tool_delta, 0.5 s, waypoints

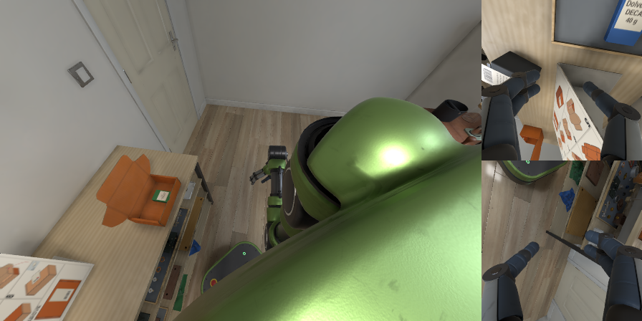R 97 799 413, -54 82 -19, -77 -57 -28, 68, tips 0 -43 146, 12 42 147, -12 41 146. L -717 662 -425, 19 96 21, -98 16 14, 64, tips 0 41 145, 12 -40 147, -12 -40 146. Base. Camera 1603, 0 82 57, 100 0 0

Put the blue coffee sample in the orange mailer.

R500500500500500500501t500500500i500500500m500500500 L570593532485523504501t500500500i500499500m500500500 B500500500
